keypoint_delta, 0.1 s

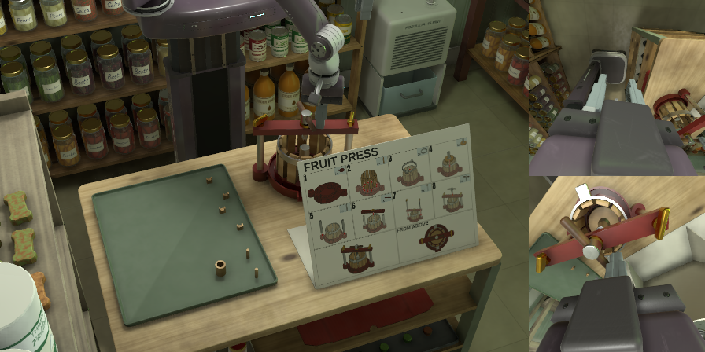R 140 1080 1308, 1 100 0, 99 -1 -10, 0. L 283 1041 1750, -1 100 -1, 20 -1 -98, 38. Base. Camera 2173, 0 69 72, 100 -1 0

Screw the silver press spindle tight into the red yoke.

R499482503459500503539500495 L500500501 B500500500
